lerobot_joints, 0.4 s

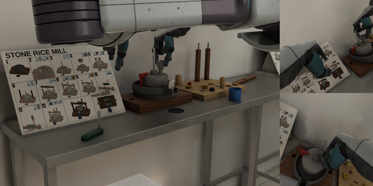R joints 124 42 -102 116 51 -65 88, 738 -43 186, 5 16 -99, 100 0 5, 21, tips 21 29 153, 22 86 155, 9 55 79. L joints 104 82 -84 136 32 -44 68, 643 268 230, 39 -17 -91, -89 18 -42, 26, tips 22 -26 153, 22 -91 155, 9 -54 93. Torso joints 431. Base. Camera -373 957 419, 76 -60 -25, -62 -78 0
{"right_j1.pos": 123.6, "right_j2.pos": 42.1, "right_j3.pos": -101.6, "right_j4.pos": 115.6, "right_j5.pos": 51.4, "right_j6.pos": -65.0, "right_j7.pos": 87.6, "right_grip.pos": 18, "right_thumb_x.pos": 21.5, "right_thumb_y.pos": 29.3, "right_thumb_z.pos": 153.1, "right_index_x.pos": 22.4, "right_index_y.pos": 85.9, "right_index_z.pos": 154.7, "right_middle_x.pos": 8.9, "right_middle_y.pos": 55.3, "right_middle_z.pos": 78.7, "left_j1.pos": 104.2, "left_j2.pos": 82.4, "left_j3.pos": -83.8, "left_j4.pos": 136.2, "left_j5.pos": 31.8, "left_j6.pos": -43.6, "left_j7.pos": 68.0, "left_grip.pos": 22, "left_thumb_x.pos": 21.5, "left_thumb_y.pos": -25.7, "left_thumb_z.pos": 153.0, "left_index_x.pos": 21.8, "left_index_y.pos": -90.7, "left_index_z.pos": 154.7, "left_middle_x.pos": 8.9, "left_middle_y.pos": -54.4, "left_middle_z.pos": 92.8, "t1.pos": 431.4, "forward.pos": 0.0, "left.pos": 0.0, "turn_left.pos": 0.0}

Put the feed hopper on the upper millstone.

{"right_j1.pos": 122.9, "right_j2.pos": 42.1, "right_j3.pos": -101.7, "right_j4.pos": 115.6, "right_j5.pos": 50.5, "right_j6.pos": -64.8, "right_j7.pos": 87.9, "right_grip.pos": 5, "right_thumb_x.pos": 22.6, "right_thumb_y.pos": 47.0, "right_thumb_z.pos": 149.0, "right_index_x.pos": 24.7, "right_index_y.pos": 68.3, "right_index_z.pos": 150.7, "right_middle_x.pos": 8.9, "right_middle_y.pos": 55.3, "right_middle_z.pos": 78.6, "left_j1.pos": 104.2, "left_j2.pos": 82.4, "left_j3.pos": -83.8, "left_j4.pos": 136.2, "left_j5.pos": 31.8, "left_j6.pos": -43.6, "left_j7.pos": 68.0, "left_grip.pos": 22, "left_thumb_x.pos": 21.4, "left_thumb_y.pos": -26.0, "left_thumb_z.pos": 152.9, "left_index_x.pos": 21.7, "left_index_y.pos": -90.4, "left_index_z.pos": 154.7, "left_middle_x.pos": 8.9, "left_middle_y.pos": -54.5, "left_middle_z.pos": 93.0, "t1.pos": 431.4, "forward.pos": -0.1, "left.pos": -0.1, "turn_left.pos": 0.0}
